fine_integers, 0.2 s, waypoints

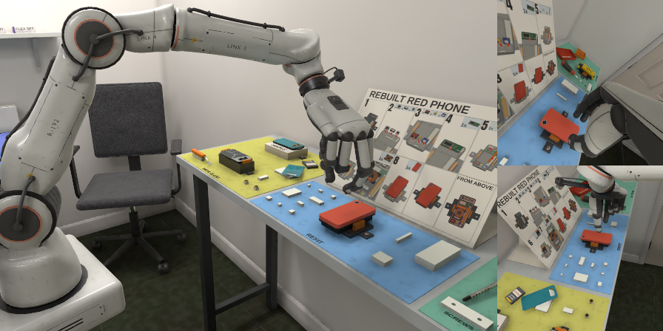R 585 -371 115, -3 1 -100, -18 -98 0, 39, tips 21 34 177, 34 93 178, 9 95 178, -14 57 94, -30 55 85. Camera -74 -772 433, 64 68 -35, 72 -69 -2
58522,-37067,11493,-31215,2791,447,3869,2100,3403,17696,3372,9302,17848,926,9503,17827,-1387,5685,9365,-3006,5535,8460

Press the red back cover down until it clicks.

58908,-37467,10788,-31222,2800,415,2563,2100,4403,17696,3368,8921,17840,926,8903,17827,-1391,5691,9336,-2982,5541,8400
